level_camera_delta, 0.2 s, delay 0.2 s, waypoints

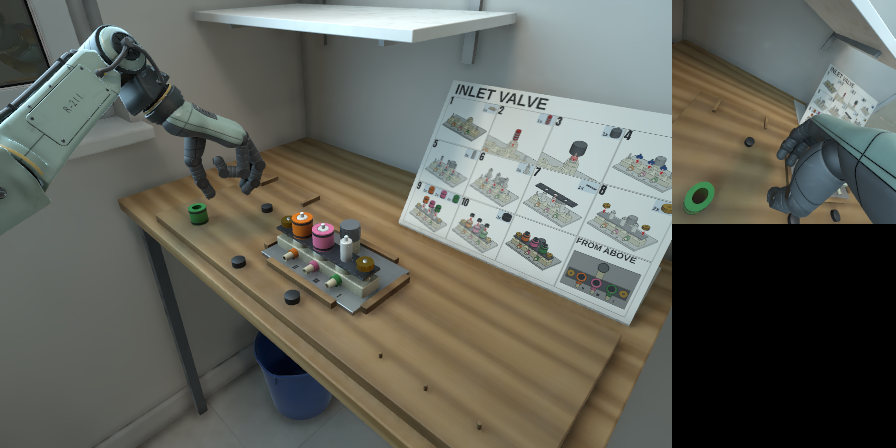R -203 323 676, 2 100 1, 93 -2 36, 44, tips 19 25 149, 31 88 150, 8 88 150, -14 48 79. Base. Camera 448, -1 52 86, 100 2 0

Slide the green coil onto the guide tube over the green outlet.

R428524547501499501499t500501500i500499500m500500500r500500499 B500500500
